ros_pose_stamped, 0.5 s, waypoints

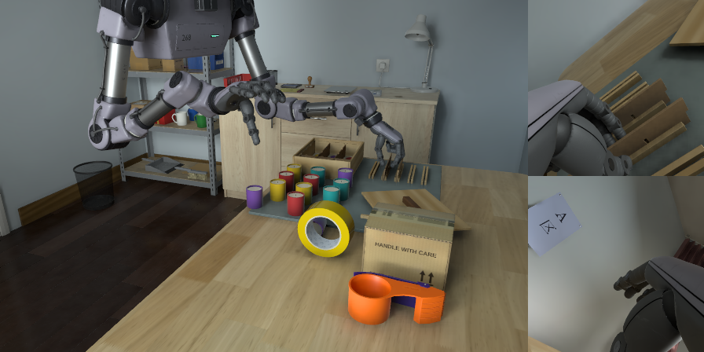R 475 -245 295, 80 -29 -53, 53 -7 84, 96, tips 15 -12 123, 26 105 124, 5 106 125, -16 106 122, -40 102 103. L 557 350 44, 0 0 -100, -98 -21 0, 16, tips 15 -31 124, 22 -63 125, 5 -61 125, -11 -40 66, -27 -37 59. Base. Camera 979 -981 496, -54 77 -35, 82 57 -2
right_pose: {position: {x: 0.4750, y: -0.2448, z: 0.2954}, orientation: {x: 0.687, y: 0.541, z: 0.256, w: 0.412}}
right_gripper: {position: 0.0960}
right_thumb: {thumb_x: 0.0150, thumb_y: -0.0120, thumb_z: 0.1231}
right_index: {index_x: 0.0259, index_y: 0.1054, index_z: 0.1244}
right_middle: {middle_x: 0.0050, middle_y: 0.1063, middle_z: 0.1253}
right_ring: {ring_x: -0.0161, ring_y: 0.1062, ring_z: 0.1217}
right_little: {little_x: -0.0397, little_y: 0.1020, little_z: 0.1032}
left_pose: {position: {x: 0.5565, y: 0.3498, z: 0.0441}, orientation: {x: -0.778, y: 0.628, z: -0.001, w: 0.002}}
left_gripper: {position: 0.0157}
left_thumb: {thumb_x: 0.0148, thumb_y: -0.0310, thumb_z: 0.1242}
left_index: {index_x: 0.0219, index_y: -0.0627, index_z: 0.1252}
left_middle: {middle_x: 0.0050, middle_y: -0.0609, middle_z: 0.1247}
left_ring: {ring_x: -0.0113, ring_y: -0.0398, ring_z: 0.0658}
left_little: {little_x: -0.0270, little_y: -0.0375, little_z: 0.0591}
base: {forward: 0.0000, left: 0.0000, turn_left: 0.000}

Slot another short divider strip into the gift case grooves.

right_pose: {position: {x: 0.4752, y: -0.2448, z: 0.2955}, orientation: {x: 0.687, y: 0.541, z: 0.256, w: 0.412}}
left_pose: {position: {x: 0.5570, y: 0.3498, z: 0.0437}, orientation: {x: -0.778, y: 0.628, z: 0.001, w: 0.001}}
left_gripper: {position: 0.0007}
left_thumb: {thumb_x: 0.0149, thumb_y: -0.0390, thumb_z: 0.1242}
left_index: {index_x: 0.0215, index_y: -0.0543, index_z: 0.1252}
left_middle: {middle_x: 0.0050, middle_y: -0.0528, middle_z: 0.1253}
left_ring: {ring_x: -0.0114, ring_y: -0.0399, ring_z: 0.0657}
left_little: {little_x: -0.0272, little_y: -0.0375, little_z: 0.0589}
base: {forward: 0.0001, left: -0.0001, turn_left: 0.000}
